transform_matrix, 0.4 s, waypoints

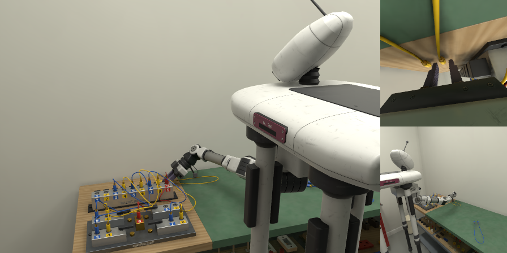R 919 267 24, 2 76 -64, -100 2 -1, 26. Base. Camera -578 532 774, 92 -25 -29, -27 -96 -2
matrix: -0.002 -1.000 0.021 0.919 -0.645 0.018 0.764 0.267 -0.764 -0.012 -0.645 0.024; gripper: 0.026
base: 0.000 0.000 0.000

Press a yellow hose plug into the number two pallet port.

matrix: -0.002 -1.000 0.023 0.919 -0.645 0.019 0.764 0.268 -0.764 -0.013 -0.645 0.019
